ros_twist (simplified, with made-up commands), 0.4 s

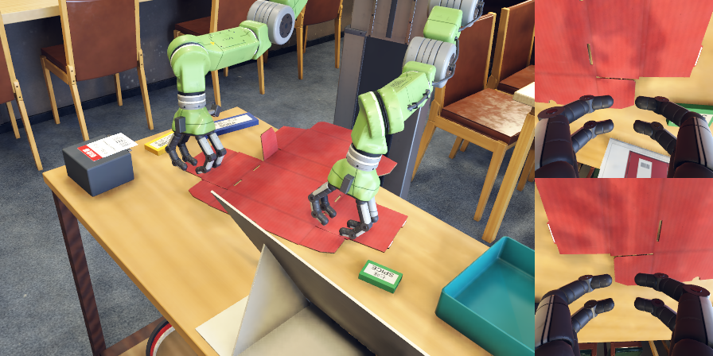R 602 -179 50, 14 15 -98, -1 99 15, 27, tips 18 -22 131, 18 21 131, -18 21 131, -18 -21 130. L 604 172 49, 14 -15 -98, 3 99 -14, 26, tips 18 21 130, 18 -21 130, -18 -21 130, -18 21 131. Base. Camera 1336 441 672, -72 -42 -56, -53 85 4

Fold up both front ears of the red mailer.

right_twist: {linear: {x: 0.010, y: -0.008, z: -0.050}, angular: {x: -0.01, y: 0.00, z: 0.00}}
right_gripper: {position: 0.027}
right_thumb: {thumb_x: 0.000, thumb_y: 0.000, thumb_z: 0.000}
right_index: {index_x: 0.000, index_y: 0.000, index_z: 0.000}
right_middle: {middle_x: 0.000, middle_y: 0.000, middle_z: 0.000}
right_ring: {ring_x: 0.000, ring_y: 0.000, ring_z: 0.000}
left_twist: {linear: {x: 0.013, y: 0.008, z: -0.051}, angular: {x: 0.00, y: 0.00, z: 0.00}}
left_gripper: {position: 0.027}
left_thumb: {thumb_x: 0.000, thumb_y: 0.000, thumb_z: 0.000}
left_index: {index_x: 0.000, index_y: 0.000, index_z: 0.000}
left_middle: {middle_x: 0.000, middle_y: 0.000, middle_z: 0.000}
left_ring: {ring_x: 0.000, ring_y: 0.000, ring_z: 0.000}
cmd_vel: {linear: {x: 0.000, y: 0.000}, angular: {z: 0.000}}
